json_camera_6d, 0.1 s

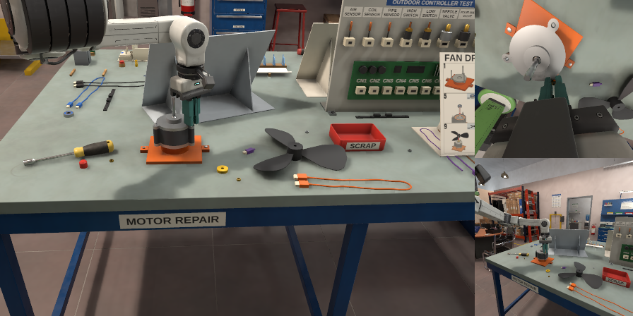R -123 -103 1127, -4 86 51, 70 -34 63, 9. Base. Camera 1479, 4 -86 -51
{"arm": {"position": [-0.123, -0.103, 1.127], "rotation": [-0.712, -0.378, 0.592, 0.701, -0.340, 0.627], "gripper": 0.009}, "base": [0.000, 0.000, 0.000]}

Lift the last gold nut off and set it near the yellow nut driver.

{"arm": {"position": [-0.122, -0.115, 1.120], "rotation": [-0.710, -0.379, 0.594, 0.703, -0.339, 0.625], "gripper": 0.000}, "base": [0.000, 0.000, 0.000]}
